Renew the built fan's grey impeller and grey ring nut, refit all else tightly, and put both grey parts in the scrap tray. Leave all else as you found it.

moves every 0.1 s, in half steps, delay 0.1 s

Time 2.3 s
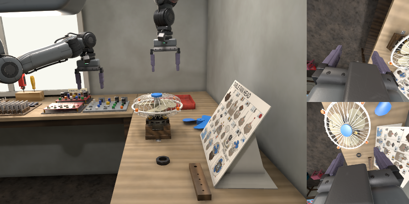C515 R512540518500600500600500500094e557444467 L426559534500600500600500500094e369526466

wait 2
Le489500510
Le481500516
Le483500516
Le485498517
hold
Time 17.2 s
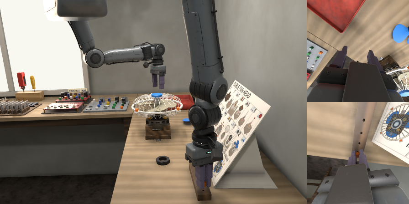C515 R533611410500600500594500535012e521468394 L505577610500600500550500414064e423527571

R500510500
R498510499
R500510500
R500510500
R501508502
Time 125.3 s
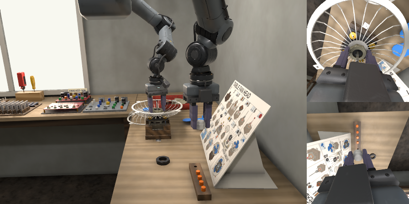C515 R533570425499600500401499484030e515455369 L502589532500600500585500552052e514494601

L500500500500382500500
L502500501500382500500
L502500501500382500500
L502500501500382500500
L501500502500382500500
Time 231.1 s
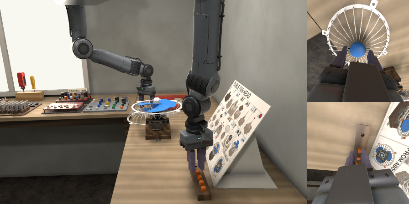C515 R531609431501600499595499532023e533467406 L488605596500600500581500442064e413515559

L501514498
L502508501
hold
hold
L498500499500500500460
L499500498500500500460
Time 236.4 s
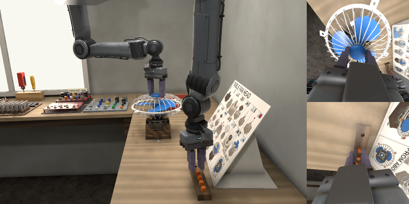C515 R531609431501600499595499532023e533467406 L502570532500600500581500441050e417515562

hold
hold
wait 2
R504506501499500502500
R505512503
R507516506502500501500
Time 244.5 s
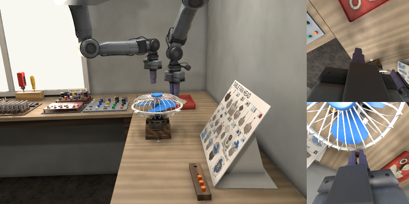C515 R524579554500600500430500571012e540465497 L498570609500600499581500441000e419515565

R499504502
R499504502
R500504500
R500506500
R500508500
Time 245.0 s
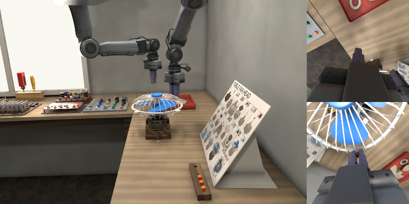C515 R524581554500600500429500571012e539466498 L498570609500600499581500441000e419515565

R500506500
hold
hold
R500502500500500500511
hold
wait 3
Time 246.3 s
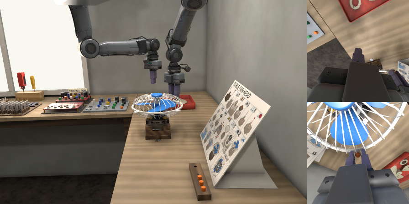C515 R524579554500600500429500571023e541464497 L498570609500600499581500441000e419515565

R517464475500498500500
R532474450500496500500
R545486425500492500500
R551498410500490500500
R550510404500490500500
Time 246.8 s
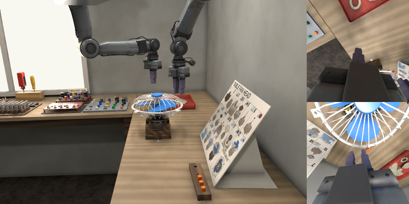C515 R532572542500600500426500568023e550458482 L498570609500600499581499441000e419515565

R546518403500490500500
R541526399500490500500e520488425
R535530400500490500500
R531530398499490502500e507504417
R524532395499490502500e500514407
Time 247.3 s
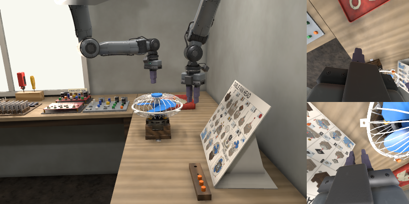C515 R544578514500600500420500560023e555456460 L498570609500600499581499441000e419515565

R519530395500490500500e492518403
R515530396501490498500e487516408
R509532395500490500500e485508415
R505532394500490500500e477510415
R497532394500490500500e474508419
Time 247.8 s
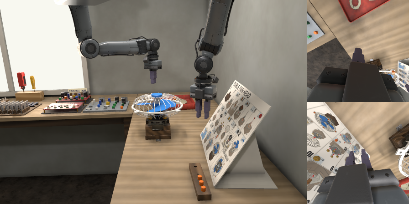C515 R548587485500600500415500552023e552460435 L498570609500600499581499441000e419515565

R491532392500490500500e471506422
R486532395500490500500e468506425
R482530396500490500500e466504431
R475530398501490498500e463504435
R471530397501492498500e464502441
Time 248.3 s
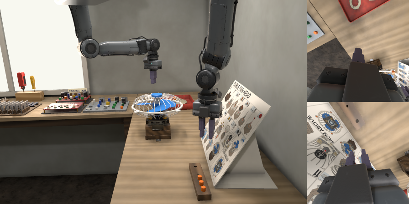C515 R544596456500600500410500544023e543461415 L498570609500600499581499441000e419515565

R465530398500492500500e467502452
R461532403500490500500e464506455
R463532414500492500500e468510465
R467532427500494500500
R478528449500494500500
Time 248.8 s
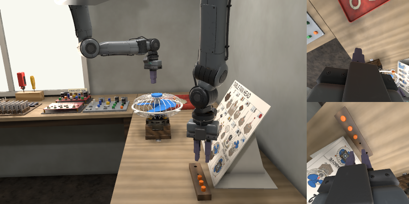C515 R535604430500600500407500536023e535463405 L498570609500600499581500441000e419515565

R485524471
R493520488
R499514496
R500506500
hold
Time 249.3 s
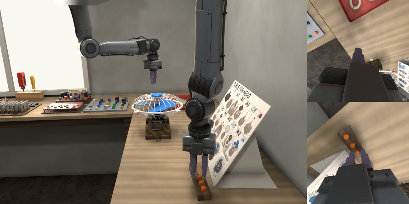C515 R532610424500600500406500534023e533466406 L498570609500600499581500441000e419515565

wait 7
R499500502
hold
hold
hold
R502508499
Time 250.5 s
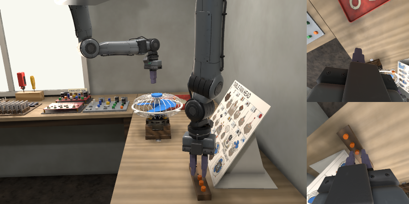C515 R532610425500600500406500535023e534466406 L498570609500600499581500441000e419515565

R504516499
R502518501
R502516501
R500512500
R500508500
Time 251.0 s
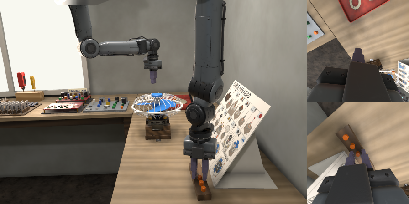C515 R533614425500600500406500535023e533470408 L498570609500600499581500441000e419515565

hold
R500504500500500500477
hold
hold
hold
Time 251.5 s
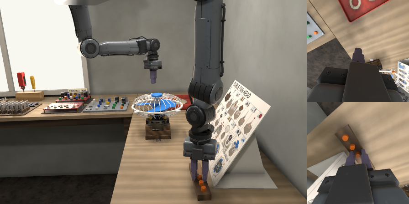C515 R533614424500600500406500535015e533470409 L498570609500600499581500441000e419515565

hold
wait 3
R498498499
R498492501
R500484500
R500478500
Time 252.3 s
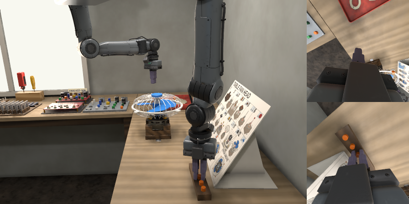C515 R533612425500600500406500535012e533468407 L498570609500600499581500441000e419515565

R499474502
R498470508500498500500
R492468521500494500500
R484466539500490500500
R477464558500486500500
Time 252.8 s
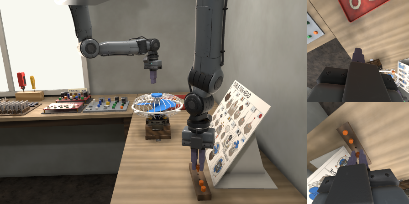C515 R531604429500600500405500531012e534462404 L498570609500600499581500441000e419515565

R469462570500482500500
R466460582500480500500
R465460588500478500500
R464460590500478500500e523504531
R464460590500478500500e527506540
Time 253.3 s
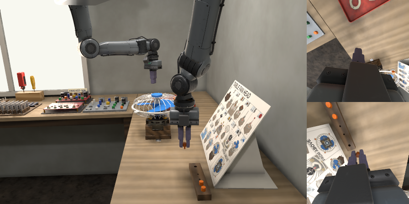C515 R522593451501600500401501512012e538461408 L498570609500600499581500441000e419515565

R464458590500476500500
R462460589499476502500
R462460591499478502500
R463458592500478500500
R464458590500478500500
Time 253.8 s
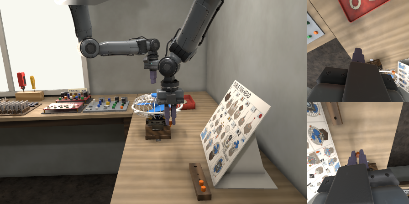C515 R511581476500600500401500490012e544466423 L498570609500600499581500441000e419514565

R465460588500478500500
R464460590500478500500
R463460592500478500500e516518612
R462460591500478500500
R463460592498478499500
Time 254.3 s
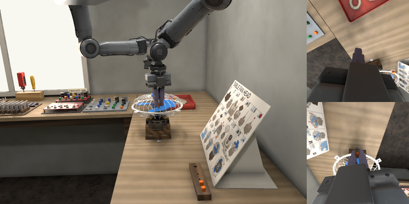C515 R501570501500600501405501469012e549471450 L498570609500600499581500441000e419515565

R462468591498476499500
R461478595500476500500e488494625
R459490595499476502500e482484625
R462496598500476500500e470490614
R460500597500476500500e460496603
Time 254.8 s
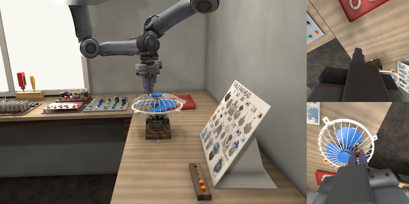C515 R491565527500600500415500448012e544470483 L498570609500600499581500441000e419515565

R458502597500476500500e458482605
R461510595500476500500e452482597
R466520588500478500500e447496577
R472534567502482501500e450518547
R480540546502488501500e458528524
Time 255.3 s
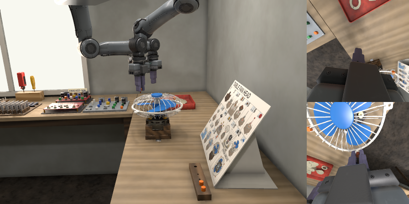C515 R480569551500600500427500431012e530470506 L498570610500600500581500441000e419515565

R490536522
R498526508500498500500
R502516501
R500510500
hold
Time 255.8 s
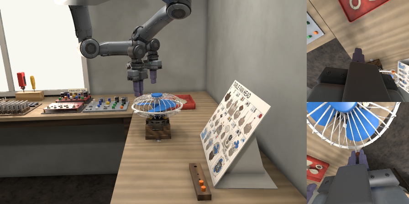C515 R479576554500600500429500429012e526473508 L498570609500600499581500441000e419515565

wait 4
R500502500
R502506501
R501508502
R501510502
R499510502502500501500
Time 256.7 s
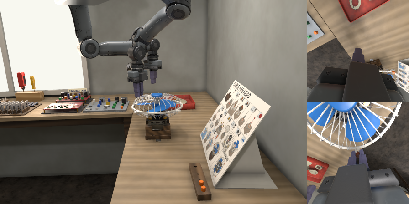C515 R479577554500600500429500429012e525474508 L498570609500600499581500441000e419515565

R498508499
R501506498
R500504500
R500504500
R500506500
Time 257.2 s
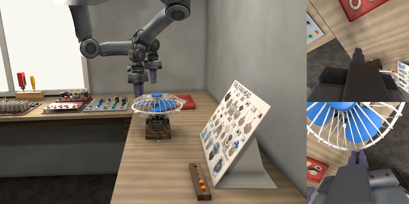C515 R479579555500600501429500429012e525475507 L498570609500600499581500441000e419515565

R500506500
R500504500
R500504500
R500506500
R500506500
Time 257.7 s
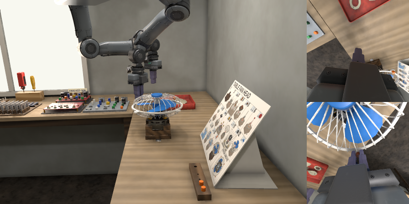C515 R479580555500600501429500429012e524475507 L498570609500600499581500441000e419515565

R500508500
hold
hold
R502502501
hold
hold
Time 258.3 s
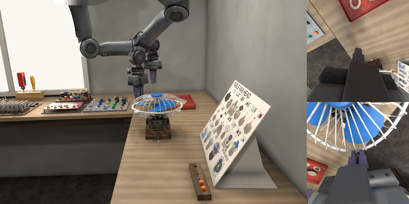C515 R479582555500600501429500429012e524476508 L498570609500600499581500441000e419515565

R501502498500500500511
hold
hold
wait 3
R502494501
R500484500
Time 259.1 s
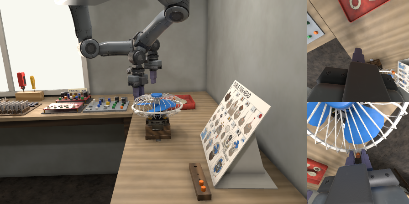C515 R479582554500600500429500429023e524476507 L498570609500600499581500441000e419515565

R500472500
R501464498
R505460483500504500500
R509458457500510500500
R516466430498516499500
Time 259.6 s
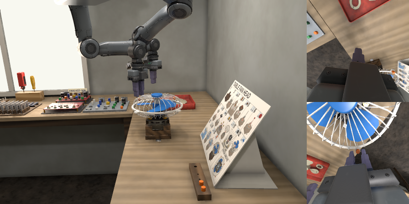C515 R480573552500600501428501431023e530472504 L498570610500600499581500441000e419515565

R521474411498520499500
R524484401500522500500
R527496397500524500500
R527502397500524500500
R527504397498522499500
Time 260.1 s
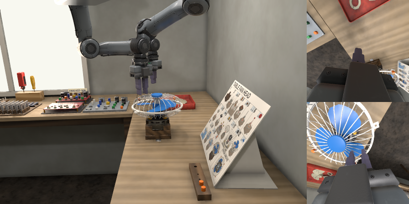C515 R487568526500600501415501447023e544471484 L498570609500600499581499441000e419515565

R529508398498522499500
R532516401500522500500
R534524403500524500500
R534530403500522500500
R535534406500522500500
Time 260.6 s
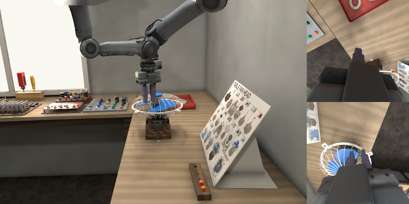C515 R495572499501600500406501467023e550470454 L498570609500600499581499441000e419515565

R535536408499522502500e490488373
R535536408500522500500e478488370
R535536406500522500500e467486373
R537536406500522500500e462482385
R539536407500522500500
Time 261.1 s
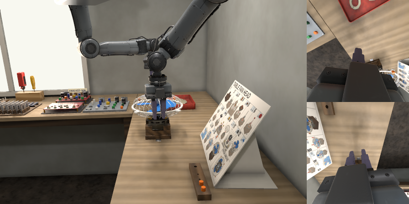C515 R505582473500600500401500487023e543466421 L498570609500600499581499441000e419515565

R540536409500520500500
R542536412502520501500e464478431
R544536412500522500500e464484441
R544536410500522500500e474484458
R545538415501522498500
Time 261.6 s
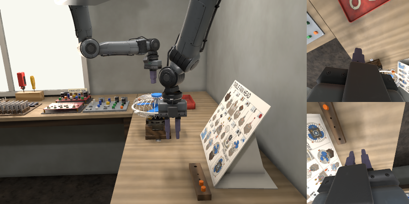C515 R516592448500600499400500508023e535461404 L498570609500600499581499441000e419515565

R546538413501522498500
R543536414500522500500
R542536418500520500500
R539536430500518500500
R530534442500514500500
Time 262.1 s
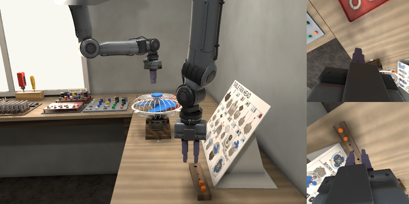C515 R528602425500600500404500527023e532461400 L498570609500600499581500441000e419515565

R521528458500510500500
R513524474500506500500
R507518489
R501510496
R499504498
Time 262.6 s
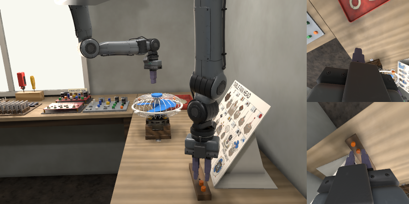C515 R533609417500600500406500534023e531465402 L498570609500600499581500441000e419515565

hold
R500502500500502500500
hold
hold
hold
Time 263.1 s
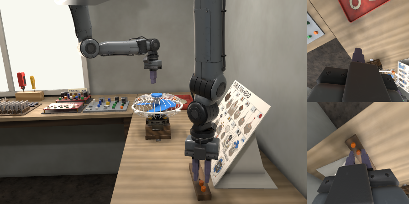C515 R533609417500600500406500534023e531465402 L498570609500600499581500441000e419515565

R499506504
R500512506
R501516504
R502514501
R500510500
R500506500
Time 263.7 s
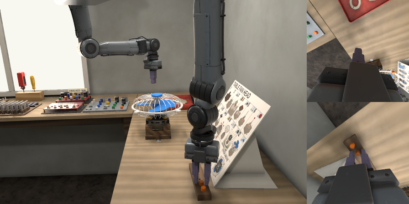C515 R533613417500600500406500534023e531468405 L498570609500600499581500441000e419515565

hold
hold
R498500499501500498477
hold
hold
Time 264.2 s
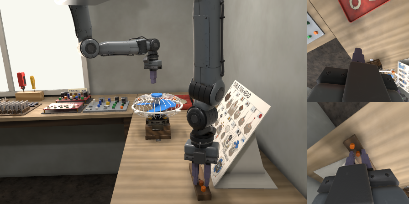C515 R533613417501600500406501534023e531469405 L498570609500600499581500441000e419515565

R502500501
hold
hold
hold
hold
R500496500 L496500491
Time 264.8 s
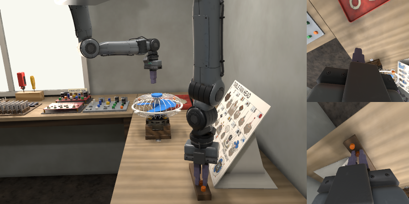C515 R533613417501600500406501534012e531469405 L498570609500600499581500441000e419515565

R500490500 L492500477
R500482500 L486500459502504501500
R499478502 L479500445502506501500
R498474508500496500500 L474502427500506500500
R498470516500494500500 L469502413500508500500
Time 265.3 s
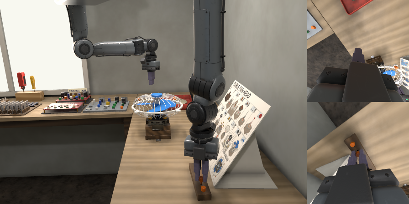C515 R533608418501600500406501533012e531464402 L494570597500600500579500438000e410515562

R497468534499488502500 L469502407500508500500
R495468557499480502500e515482506 L467502406500508500500
R495466575500474500500e519486513 L468500409500508500500
R492466587500470500500 L468500409500508500500
R490464594500468500500 L469504413498508499500
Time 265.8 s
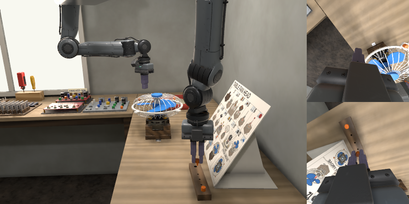C515 R531599434500600500401500514012e535460403 L485571571500600501574501432000e395513562

R491464599500466500500 L473506423498506499500
R492464599500464500500 L479508439500504500500
R492464599500464500500 L485508455500504500500
R491466599499466502500 L491514473
R491466599499466502500 L494520484
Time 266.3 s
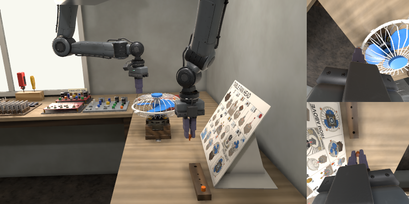C515 R528589461500600500402500481012e542461413 L479573556500600501571501429000e390511567

R492464599500466500500e536508569 L499522496
R491464599500466500500 L501520498
R491464599498464499500 L500514500
R491464599500464500500 L500508500
R491466597500466500500 L499504502500502500500
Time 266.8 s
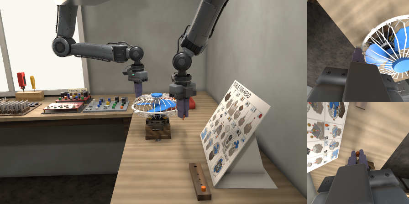C515 R526579489501600500414501449012e550463434 L479578555500600501571500429000e390512566

R491468591500468500500
R493476581500472500500
R493486566499478502500
R495498542499486502500
R498506524500492500500
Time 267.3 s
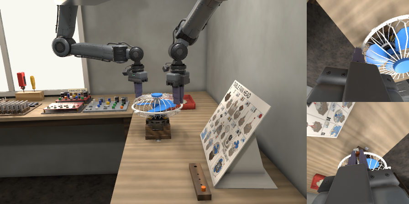C515 R524574508500600500428500431012e553464452 L479578555500600501570500429000e390512566

R500510508
R499508502
hold
hold
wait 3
R500502500
